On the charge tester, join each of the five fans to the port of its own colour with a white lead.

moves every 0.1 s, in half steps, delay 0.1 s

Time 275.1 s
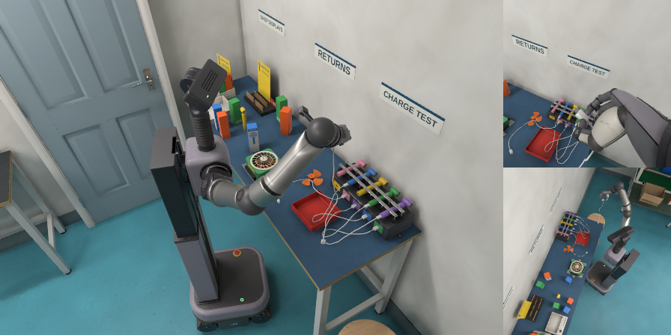C543 R542668448480584551593499537003t515527591i516548591m505538553r492537547e483689414

hold
hold
hold
hold
hold
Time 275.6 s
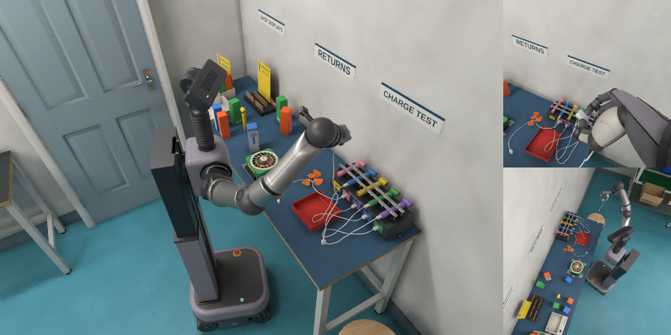C543 R542668448480584551593499537003t515527591i516548591m505538553r492537547e483689414

hold
R499526505
R499552510
R501582513
R500596516
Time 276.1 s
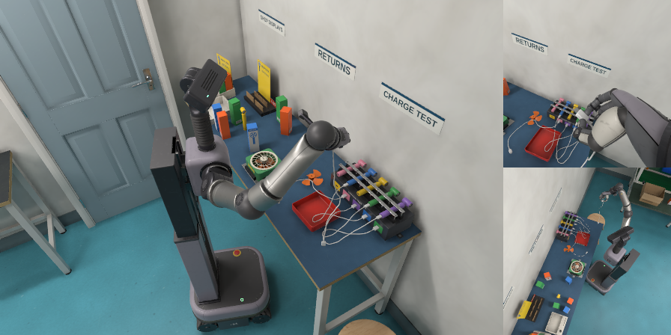C543 R542672449480584550593499537003t515527591i516548591m505538553r492537547e482692412

R500592516
R499582514
R499566510
R498560513
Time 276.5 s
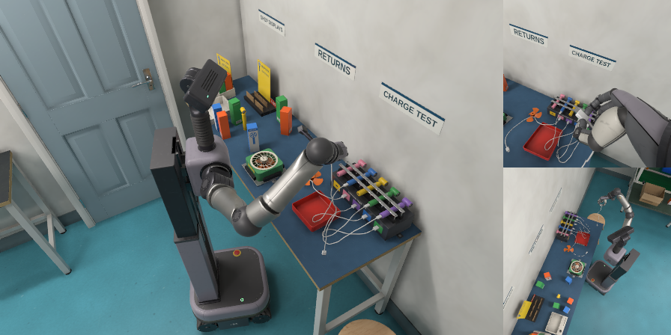C543 R542687451480584550593499537003t515527591i516548591m505538553r492537547e479701405

R492568530497500499500
R485580553495500499500
R476592574492500498500
R473598585491502496500
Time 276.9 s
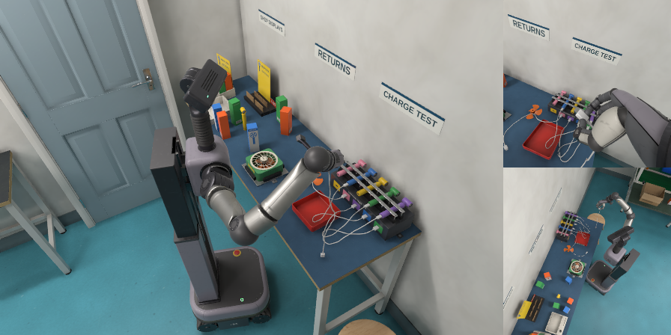C543 R541698456481585549593500537003t515527591i516548591m505538553r492537547e476707401

R475602591491510496500t501506498
R478598589491520496500
R487586580491532496500t501505498
R491574568491540496500
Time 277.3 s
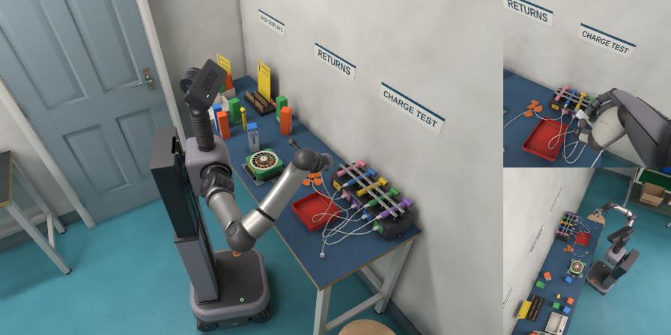C543 R538714469485588546595500531003t515527591i516549591m505538553r492537547e473712399

R498562559494546497500
R499558554495550499500
R502554555495552499500
R502554555493552500500
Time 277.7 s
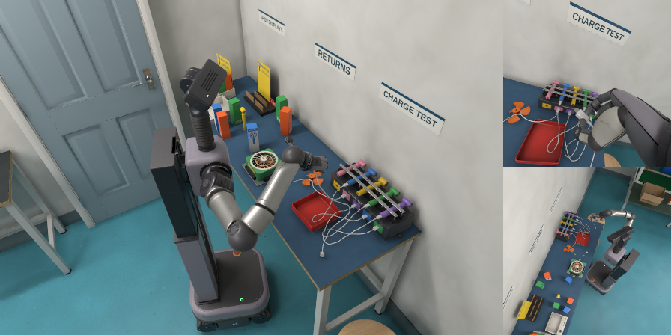C543 R538725478497590544600500507003t516527590i516549591m505538553r492537547e474712399

R503554556493552500500
R503554556493552500500
R505554555496552500500
R505556555494550501500
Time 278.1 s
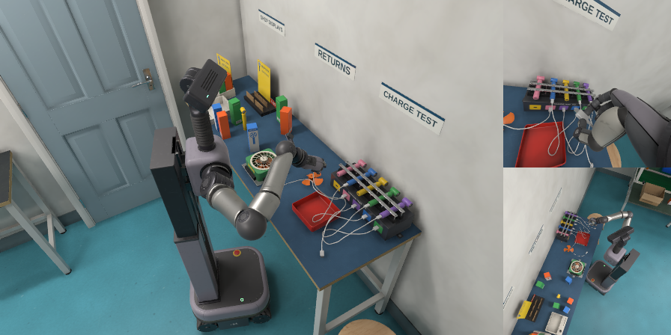C543 R539733487509592539598499479003t516527590i516549591m505538553r492537547e481705404

R506556554494550501500e575456581
R508556553494550501500
R513554550494552501500
R517554548495552503500
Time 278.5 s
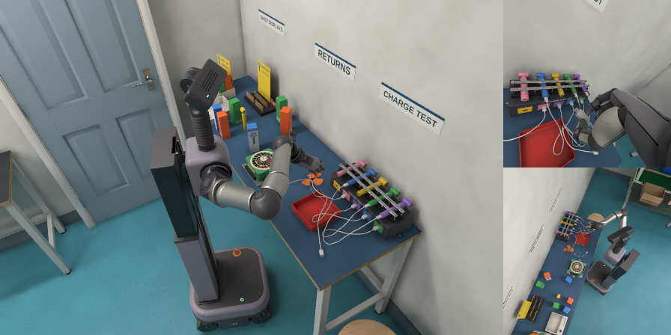C543 R540743495518593532588499453003t516527590i516549591m505538553r492537547e492698416

R522554545495552503500
R525556543495552503500
R534556538495550503500
R539558531495550503500
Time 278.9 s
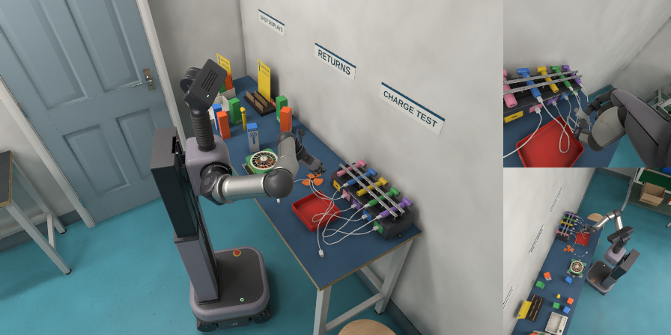C543 R544751501524594523572499430003t516527590i516549591m505538553r492537547e503694433

R551562519496550505500
R560568507494548506500t501507497i501494497
R572578497495542507500t501508496i501493496
R583588488493530509500t501509496i501492496
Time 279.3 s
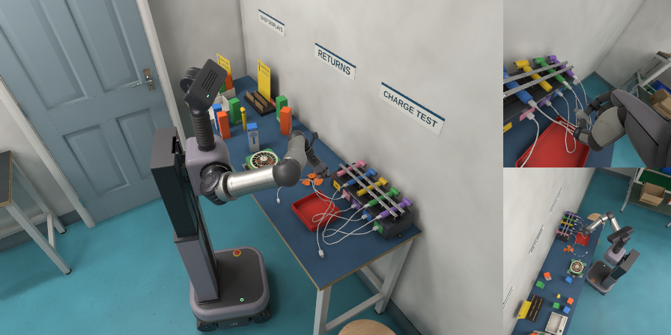C543 R553762504526596514550499414003t516528590i516549591m505538553r492537547e510698447

R589594482495514507500t502510495i502491495
R591594474495498507500t502511494i502490494
R586588466495490507500t502511495
R581582460497488506500t502511495i501489494e513558499
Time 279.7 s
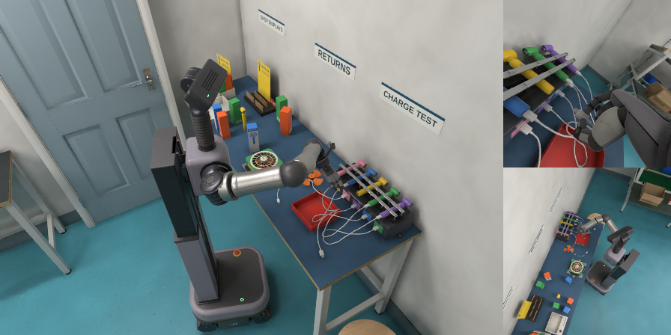C543 R567776501522597509543498410003t516528590i516549591m505538553r492537547e515707455

R573568466498490504500e512554505
R565554480e511550515
R555540498498496501500
R543528510
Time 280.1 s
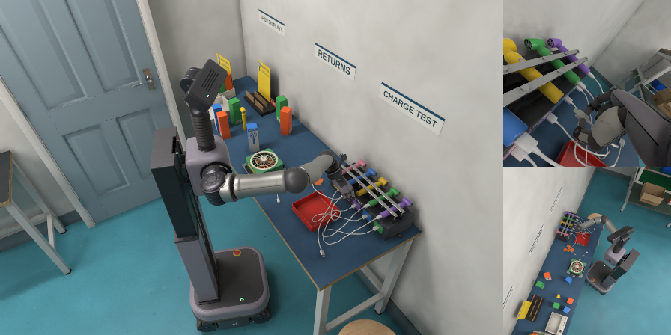C543 R578787496519598508547498412003t516528590i516548592m505538553r492537547e517715456

R528516512t501508497i501492496
Rt500505498i500495497
hold
hold
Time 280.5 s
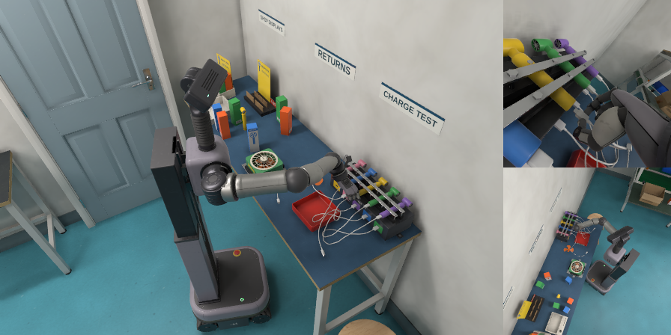C543 R583791497519598508548498412003t516528591i515548592m505538553r492537547e518720461

hold
hold
hold
hold
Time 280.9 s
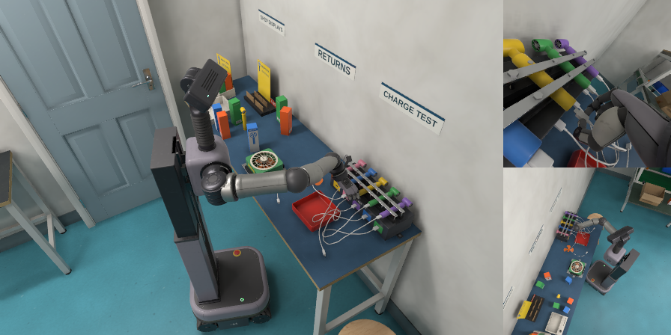C543 R583791497519598508548498412003t516528591i515549592m505538553r492537547e518720461

hold
hold
hold
hold
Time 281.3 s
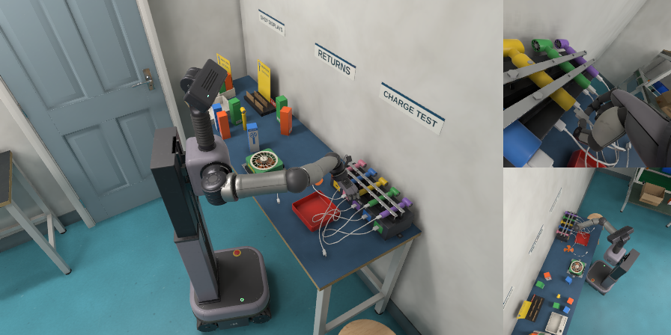C543 R583790497519598508548498412003t516528591i515549592m505538553r492537547e518720461

hold
hold
hold
hold
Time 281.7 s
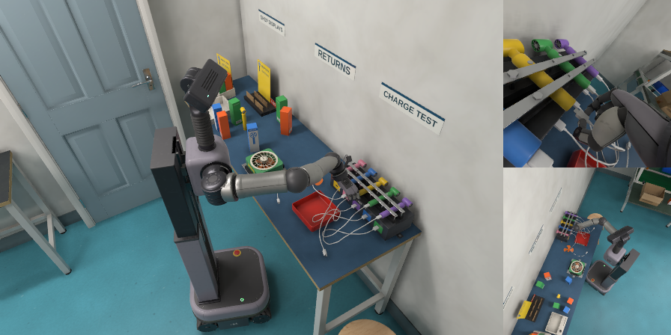C543 R583790497519598508548498412003t516528591i515549592m505538553r492537547e518720461

hold
R501498502503496494500
R504496502507492489500
R506496503507492489500
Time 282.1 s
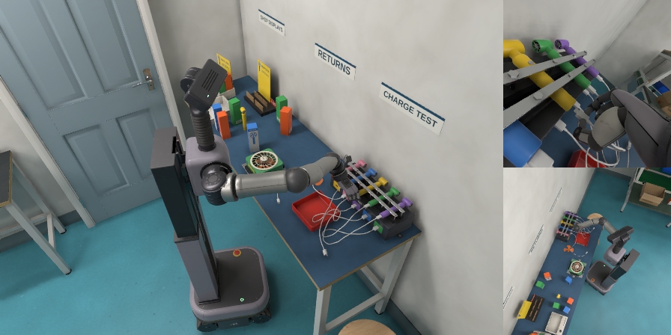C543 R584790497520598509549498413003t516528591i515549592m505538553r492537547e518720460

R506496503
R505498504
R505498504
R503500505
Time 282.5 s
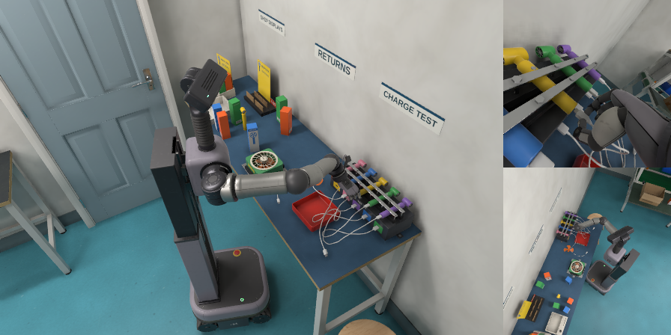C543 R585790498524596512551498414003t516528591i515549592m505538553r492537547e518719458

R502498503
R502498503
hold
hold
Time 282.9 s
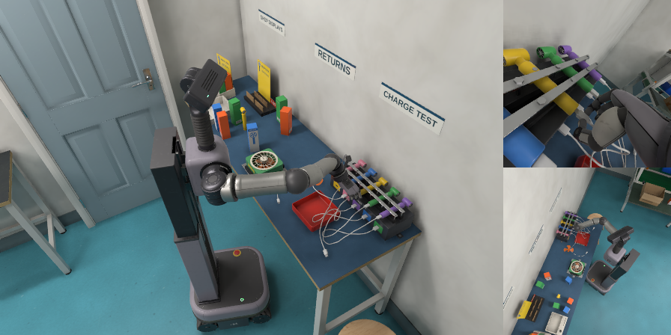C543 R585790498524596512551498414003t515528591i515549592m505538553r492537547e518720459

Rt501507497i501494497
Rt501508497i501492496
Rt502509496i502491495
Rt502510496i502490495
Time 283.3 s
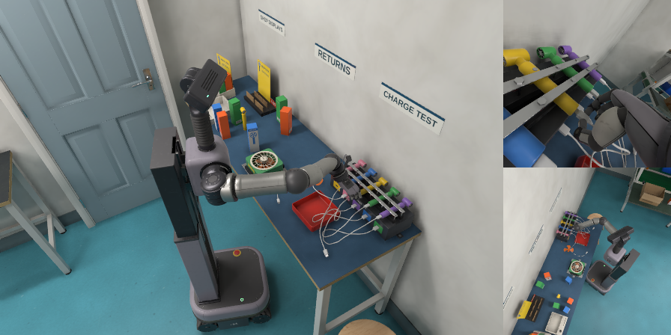C543 R585790498524596512551499414003t515528590i515549592m505538553r492537547e518720459

Rt502511495i502489494
Rt501512495
Rt501512494
hold
